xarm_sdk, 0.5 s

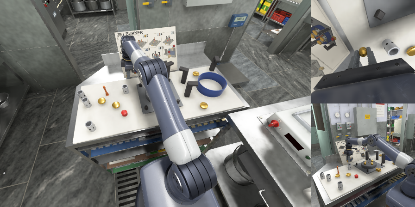R 720 149 78, 1 16 -99, -100 3 -1, 24. Base. Head -14 52. Camera 15 136 647, 60 -15 -79, -24 -97 0
arm.set_servo_cartesian([719.8, 148.7, 78.2, -179.6, 9.5, -91.7])
arm.set_gripper_position(185)
base.move(0.0, 0.0, 0.0)
head.move(-14.0, 52.1)

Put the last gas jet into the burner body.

arm.set_servo_cartesian([673.6, 79.6, 95.9, -179.4, 9.5, -70.5])
arm.set_gripper_position(0)
